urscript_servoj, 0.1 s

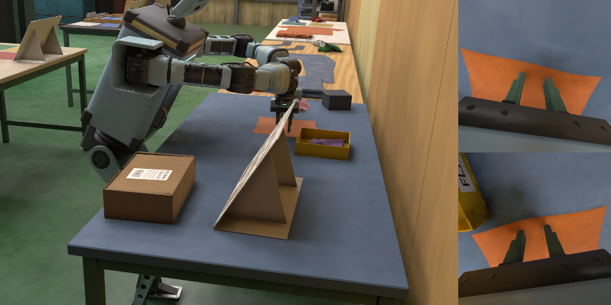R joints 110 -12 -97 56 88 -83 -22, 521 115 26, 1 -1 -100, -100 0 -1, 34. L joints 110 55 -96 97 86 -80 -48, 520 323 25, 0 -1 -100, 100 -1 0, 34. Torso joints 417. Base. Camera 646 -1947 662, -15 93 -34, 98 18 3
servoj([1.9192, -0.2070, -1.6855, 0.9744, 1.5333, -1.4444, -0.3819]) # right
rq_move(177) # right
servoj([1.9268, 0.9548, -1.6737, 1.6864, 1.5020, -1.3957, -0.8438]) # left
rq_move(176) # left
set_torso([0.417])
set_base([0.000, 0.000, 0.0000])

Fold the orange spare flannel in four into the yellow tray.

servoj([1.9029, -0.2090, -1.6914, 0.9674, 1.5222, -1.4325, -0.3846]) # right
servoj([1.9097, 0.9510, -1.6766, 1.6805, 1.4899, -1.3800, -0.8436]) # left
